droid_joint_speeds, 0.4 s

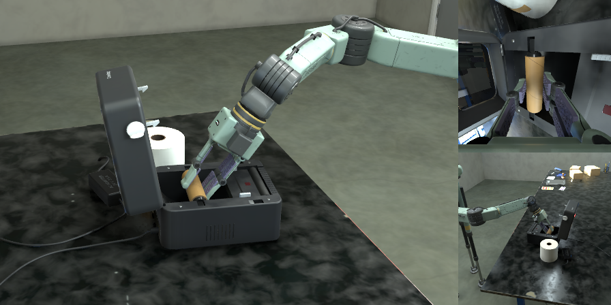R joints -16 99 -90 75 69 -73 -32, 697 579 87, 46 34 -82, -65 -50 -57, 30. Torso joints 545. Camera 132 1704 768, 37 -82 -44, -91 -42 3

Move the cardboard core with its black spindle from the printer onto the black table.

[-0.02, 0.08, 0.10, -0.06, 0.07, -0.10, -0.08, 0.82, 0.000]
